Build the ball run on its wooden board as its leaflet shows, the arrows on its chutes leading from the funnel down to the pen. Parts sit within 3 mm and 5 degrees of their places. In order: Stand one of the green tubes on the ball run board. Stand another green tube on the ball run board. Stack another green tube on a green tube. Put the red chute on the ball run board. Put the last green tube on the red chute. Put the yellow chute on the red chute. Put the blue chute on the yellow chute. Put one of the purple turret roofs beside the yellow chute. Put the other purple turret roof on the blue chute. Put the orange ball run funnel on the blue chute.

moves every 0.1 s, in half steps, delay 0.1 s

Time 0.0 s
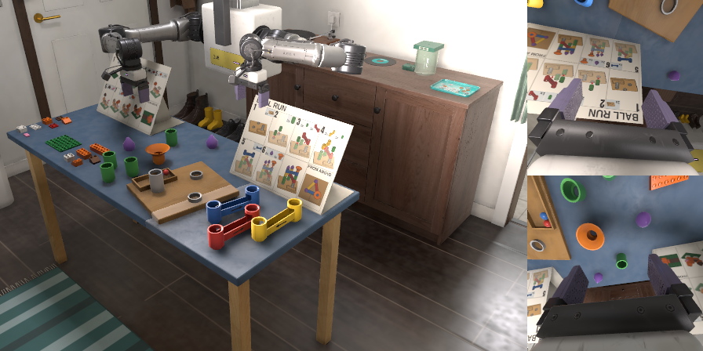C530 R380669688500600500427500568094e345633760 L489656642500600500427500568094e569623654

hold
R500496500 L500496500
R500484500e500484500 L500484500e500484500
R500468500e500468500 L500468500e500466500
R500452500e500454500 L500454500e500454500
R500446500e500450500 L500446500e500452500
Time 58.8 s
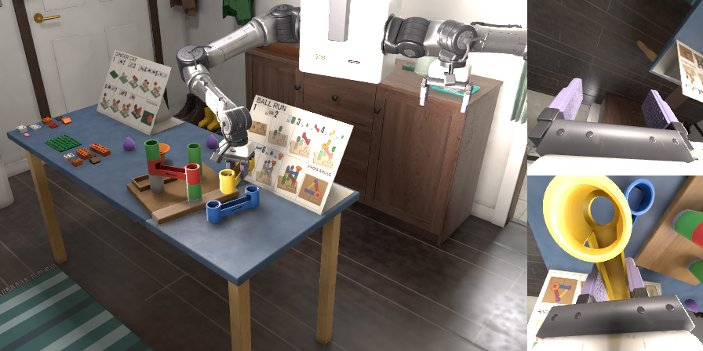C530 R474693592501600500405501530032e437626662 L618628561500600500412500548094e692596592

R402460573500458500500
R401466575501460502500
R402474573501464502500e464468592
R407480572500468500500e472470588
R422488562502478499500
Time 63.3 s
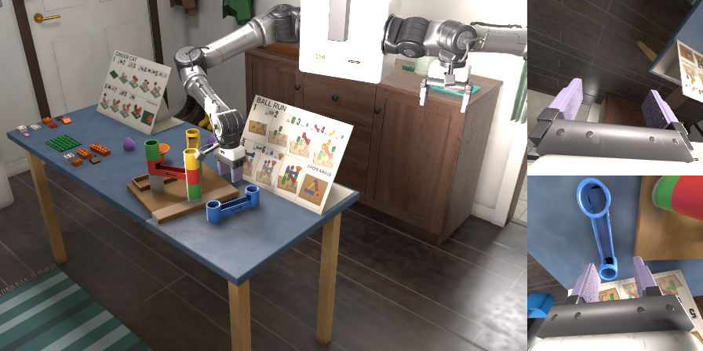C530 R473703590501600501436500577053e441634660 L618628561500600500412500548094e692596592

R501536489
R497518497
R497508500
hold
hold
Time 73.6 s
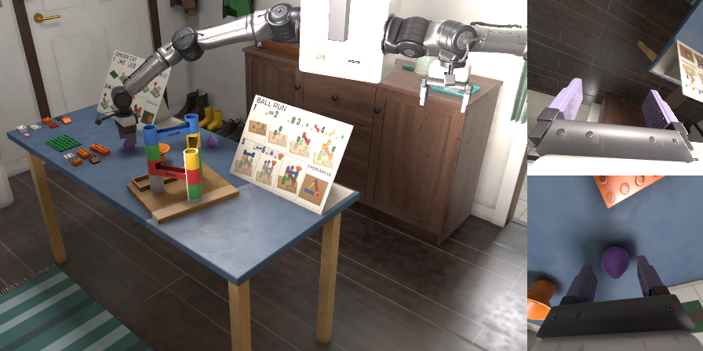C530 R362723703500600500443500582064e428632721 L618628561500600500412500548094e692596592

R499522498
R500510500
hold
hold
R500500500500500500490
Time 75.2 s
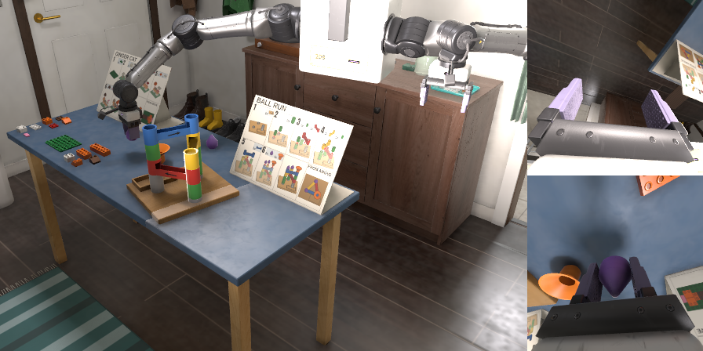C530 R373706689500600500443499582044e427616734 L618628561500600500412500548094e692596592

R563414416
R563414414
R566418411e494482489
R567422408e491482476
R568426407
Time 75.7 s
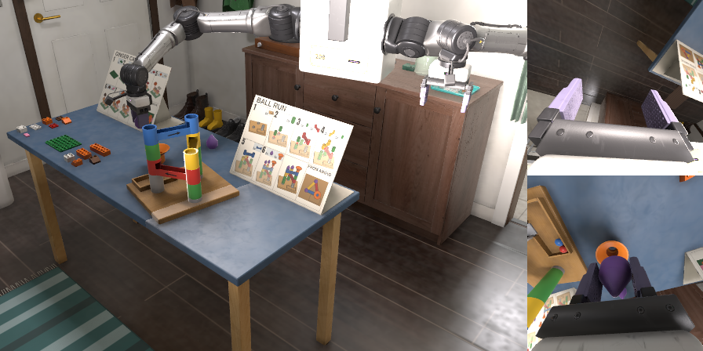C530 R389684667500600500443500582044e427611734 L618628561500600500412500548094e692596592

R570430406
R573436403
R573442403
R574450402
R576456398
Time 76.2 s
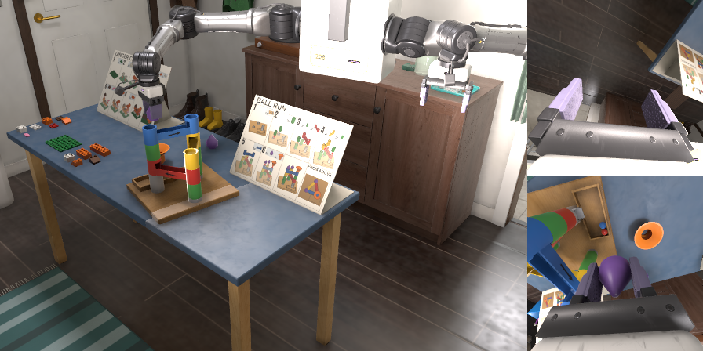C530 R407667643500600500443500582044e424609720 L618628561500600500412500548094e692596592

R579464395e492490405
R579472395
R579482395
R578492396
R571508407
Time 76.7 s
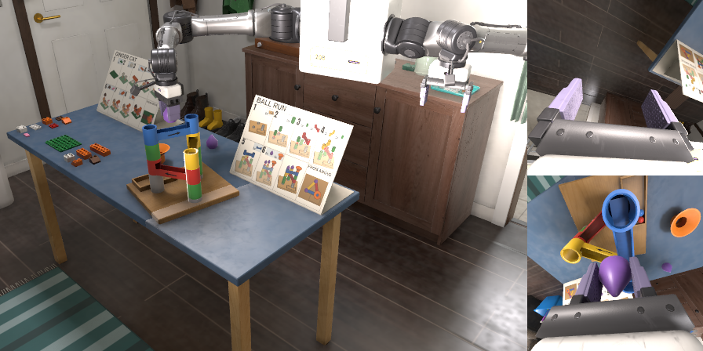C530 R428660616500600501443500582044e424609694 L618628561500600500412500548094e692596592

R560524422
R543544446e514512442
R529556463
R513548481
R505534493
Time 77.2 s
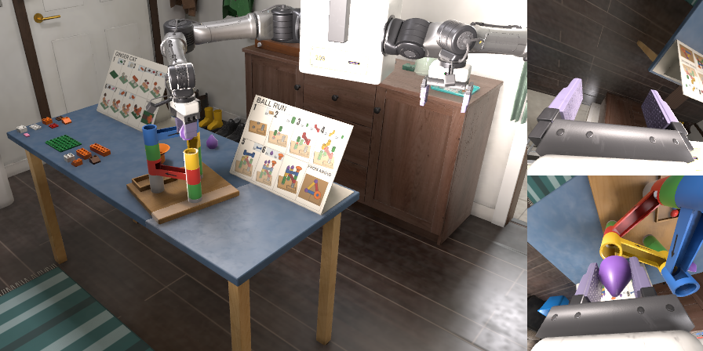C530 R440669600500600501443500582044e427613679 L618628561500600500412500548094e692597592

R502518499
hold
R500502500
hold
hold
R501510502
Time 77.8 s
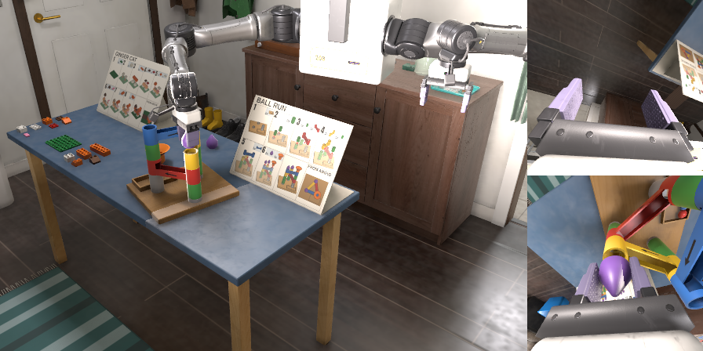C530 R440672599500600500443500582044e427614679 L618628561500600500412500548094e692597592

R503522503
R503528503
R503526500
R500522500
R500518500
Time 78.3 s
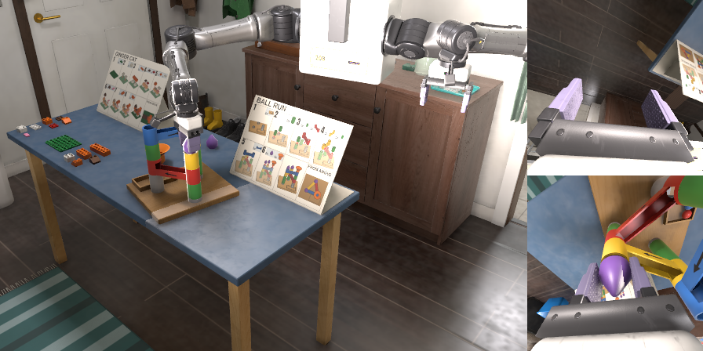C530 R441678600500600500443500582044e428617679 L618628561500600500412500548094e692597592

R500510500
R500504500
R501504502499500498500
hold
hold
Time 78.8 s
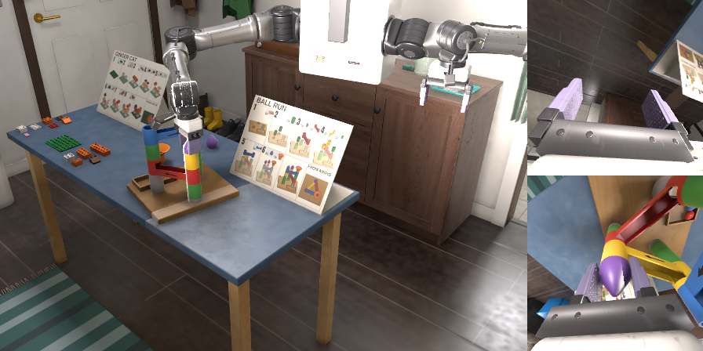C530 R441679600500600500443501582044e428617679 L618629561500600500412500548094e692597592

R500504500500500500515
hold
hold
hold
hold
hold
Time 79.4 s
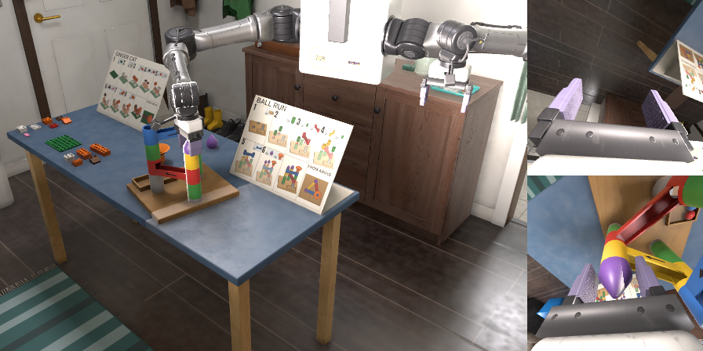C530 R441680600500600500443500582059e428617679 L618628561500600500412500548094e692597592

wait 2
R500484500
R500464503
R500444510
R501434523500500500505
R501436551
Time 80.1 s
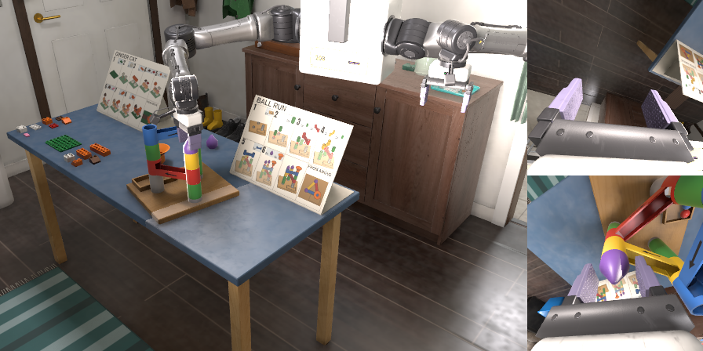C530 R441671601500600499443501582059e426613682 L618628561500600500412500548094e692597592

R501442577e482466575
R503458604
R504468621
R506482630
R506492633
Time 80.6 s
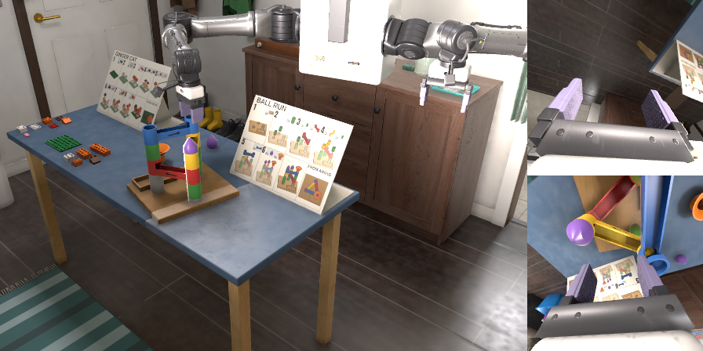C530 R442659625500600499443501582064e423608708 L618628561500600500412500548094e692597592

R505506631
R505518631
R505532628
R505542625
R506552620
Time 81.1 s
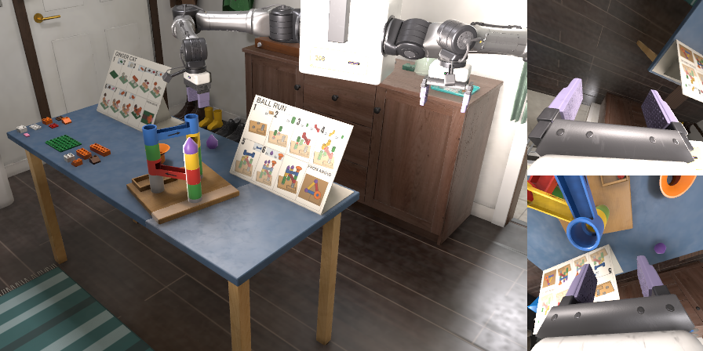C530 R443663658500600499443501582064e429608742 L618628561500600500412500548094e692597592

R506560617
R505568613503500500500e554490596
R504574608e555488585
R505578603e552486572
R504584598e546484558
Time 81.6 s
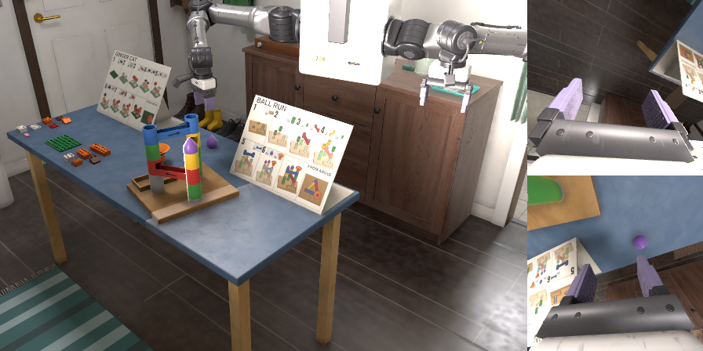C530 R444680687500600500443500582064e443605766 L618628561500600500412500548094e692597592

R503592588
R503596576
R502590553
R501578530
R500554513
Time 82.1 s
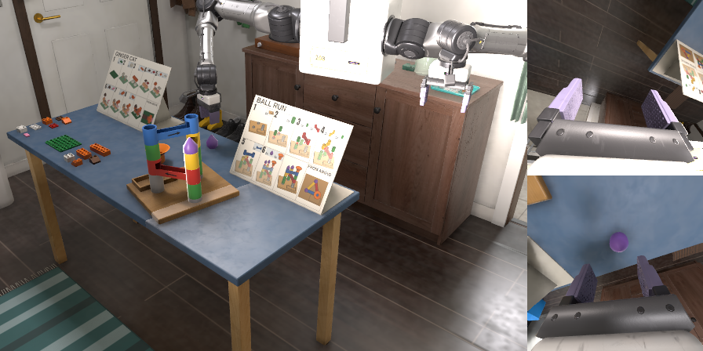C530 R445703707500600500443500582064e445604768 L618629561500600500412500548094e692597592

R499532506
R500516503
R500508500
hold
hold
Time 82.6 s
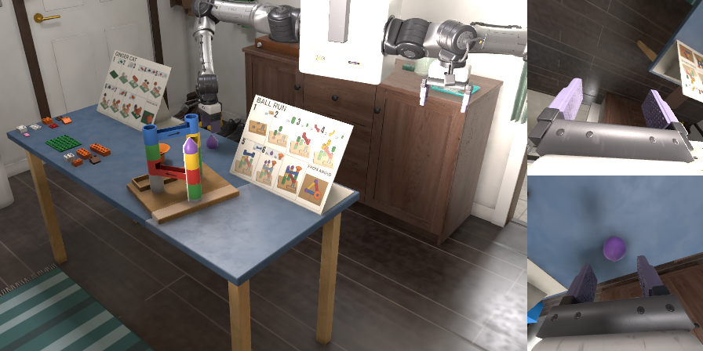C530 R445710708500600500443500582064e443606765 L618628561500600500412500548094e692597592

hold
R500512500
R499528498
R500546497499500498500
R502556499
R501558502
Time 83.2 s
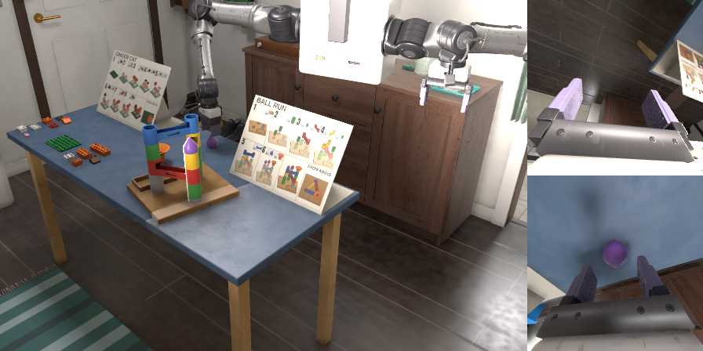C530 R445717707500600500443500582064e438609759 L618628561500600500412500548094e692597592

R500552500500500500473
R500536500
R500522500
hold
R500504500
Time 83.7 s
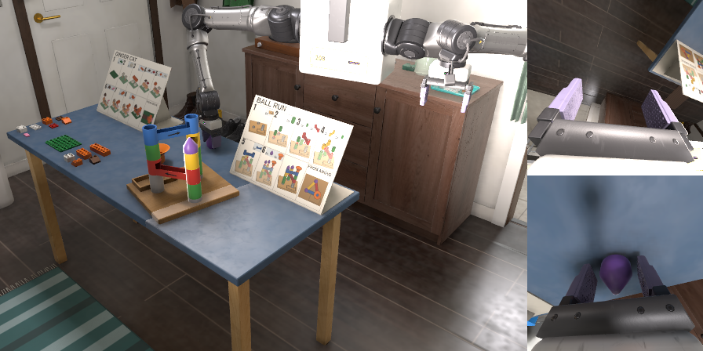C530 R445727707501600500443501582062e434613751 L618628561500600500412500548094e692597592

hold
R500500500500500500485
hold
hold
hold
R500482500
